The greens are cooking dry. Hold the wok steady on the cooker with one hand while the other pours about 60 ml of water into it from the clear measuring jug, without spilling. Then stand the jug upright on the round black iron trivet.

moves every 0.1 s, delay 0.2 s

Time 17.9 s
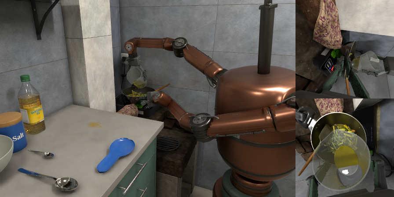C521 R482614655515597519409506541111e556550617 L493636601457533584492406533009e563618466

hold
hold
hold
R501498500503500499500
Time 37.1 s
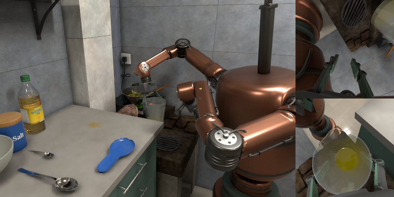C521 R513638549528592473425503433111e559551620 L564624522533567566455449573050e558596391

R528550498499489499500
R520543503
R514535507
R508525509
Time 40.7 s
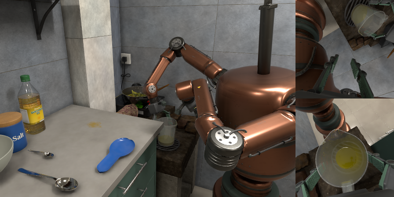C521 R527665549534591477440503420138e552549613 L565623520536567565455451575049e557596391

R482447512
R484452511
R487460510
R490468508
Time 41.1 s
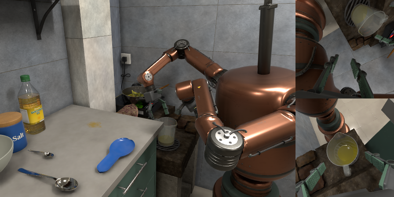C521 R520647554533591477439502421138e560555622 L565623520536567565455451575049e557596391

R494480505
R497489502
hold
hold
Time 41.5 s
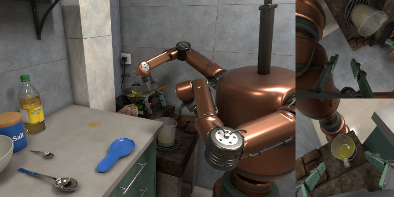C521 R516635556534591477439502421138e561557624 L565623520536567565455451575049e557596391

hold
hold
hold
hold
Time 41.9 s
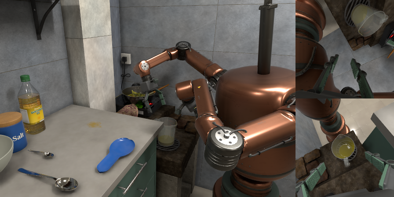C521 R516634557534591477440503420138e561557624 L565623520536567565455451575049e557596391

hold
hold
hold
hold
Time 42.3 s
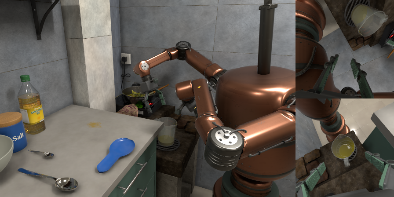C521 R516634557534591477440503420138e561557624 L565623520536567565455451575049e557596391

hold
hold
hold
hold
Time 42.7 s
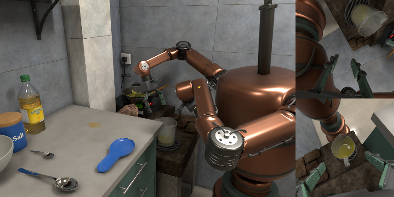C521 R516634557534591477440503420138e561557624 L565623520536567565455451575049e557596391

hold
hold
hold
hold
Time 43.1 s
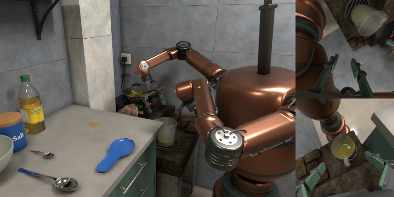C521 R516634557534591477440503420138e561557624 L565623520536567565455451575049e557596391

done
